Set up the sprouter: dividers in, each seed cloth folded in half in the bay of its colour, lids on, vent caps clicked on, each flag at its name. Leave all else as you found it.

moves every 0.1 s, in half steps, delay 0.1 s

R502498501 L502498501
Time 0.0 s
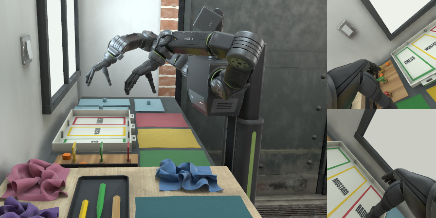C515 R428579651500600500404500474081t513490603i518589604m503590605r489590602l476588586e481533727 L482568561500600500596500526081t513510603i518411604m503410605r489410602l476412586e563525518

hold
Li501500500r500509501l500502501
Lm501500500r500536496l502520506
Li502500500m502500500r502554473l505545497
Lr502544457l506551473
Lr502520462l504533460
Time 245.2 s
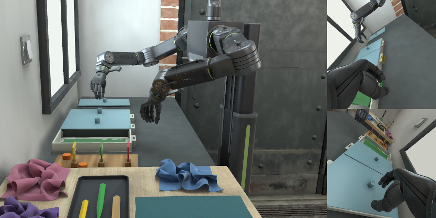C515 R425599681500600499477499403040t513513604i520565605m506566605r492534555l482533550e482557752 L494601585507600505556500417019t513476604i517445605m504445605r489445602l477444592e566532534

R488494628503520500500
R488494628503520500500
R489496627500518500500
R489498627500518500500
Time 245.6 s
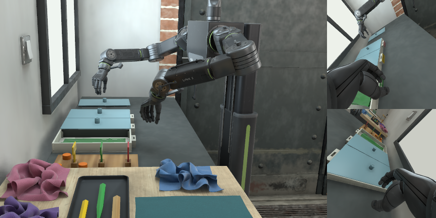C515 R422598703500600500466500406040t513513604i520565605m506566605r492534555l482533550e490552764 L494601585507600505556500417019t513476604i517445605m504445605r489445602l477444592e566532534

R489496627500518500500
R489496627501518498500e531466536
R489496627501518498500
R490496625502518501500
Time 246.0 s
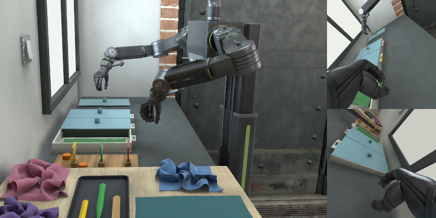C515 R420598724500600499456500410040t513513604i520565605m506566605r492534555l482533550e496547771 L494601585507600505556500417019t513476604i517445605m504445605r489445602l477444592e566532534

R490496625502518501500
R491496621502518501500
R492498612500516500500
R492498597500514500500
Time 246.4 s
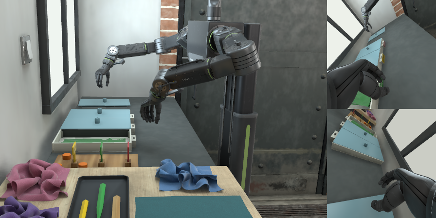C515 R418597745500600500447500415040t513513604i520565605m506566605r492534555l482533550e500543776 L494601585507600505556500417019t513476604i517445605m504445605r489445602l477444592e566532534

R495498580501512498500
R494496560503510500500
R497496542
R500498527502504501500
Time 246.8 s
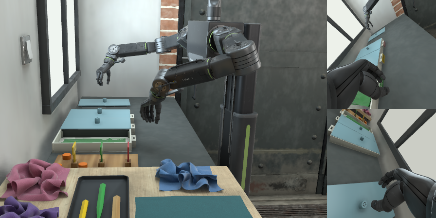C515 R417597758500600500441500419040t513513604i520565605m506566605r492534555l482533550e501542776 L494601585507600505556500417019t513476604i517445605m504445605r489445602l477444592e566532534

hold
hold
R502498501
hold
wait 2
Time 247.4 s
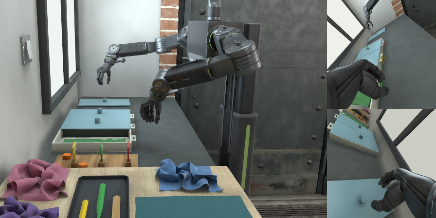C515 R416597761500600500440500420040t513513604i520565605m506566605r492534555l482533550e501542776 L494601585507600505556500417019t513476604i517445605m504445605r489445602l477444592e566532534

R503502500 L503498500
R503512500e498510499 Le503510500
R503522500e498522499 Le506518499
R501532498e497534500 Le508526499
R501538498e498542499 Le508530499
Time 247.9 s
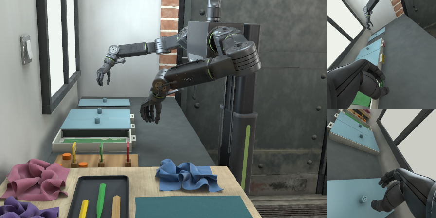C515 R416599761500600500440500420040t513513604i520565605m506566605r492534555l482533550e501543776 L495601585507600505556500417019t513476604i517445605m504445605r489445602l477444592e567533534

R501542498e498546499 Le508534499
R503542500e498546499 Le507536500
R503542500e498546499 Le506534499
R503536500e498540499 Le506530499
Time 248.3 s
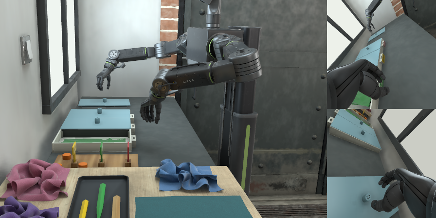C515 R416606761500600500440500420040t513513604i520565605m506566605r492534555l482533550e501550776 L494601585507600505556500417019t513476604i517445605m504445605r489445602l477444592e568539534

R503528500e498532499 L502500501e503524500
R503518500e498520499 Le500516497
R503508500
hold
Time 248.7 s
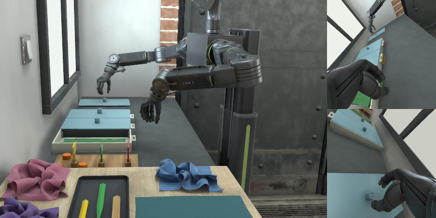C515 R416612761500600500440500420040t513513604i520565605m506566605r492534555l482533550e501556776 L494601585507600505556500417019t513476604i517445605m504445605r489445602l477444592e569543534

hold
hold
R503504500
R501510498
R501520498
